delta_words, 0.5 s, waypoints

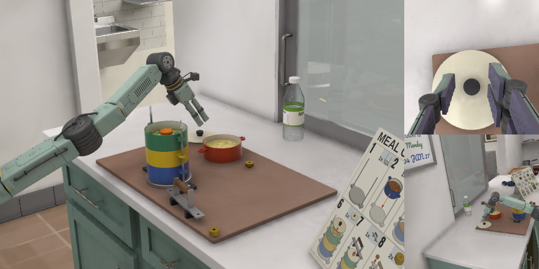R -37 695 1991, 46 85 25, 48 0 -88, 38. Base. Camera 1819, -1 36 93, 100 3 0

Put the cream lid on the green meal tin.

R right 1 down 40 tipaway 0 B500500500
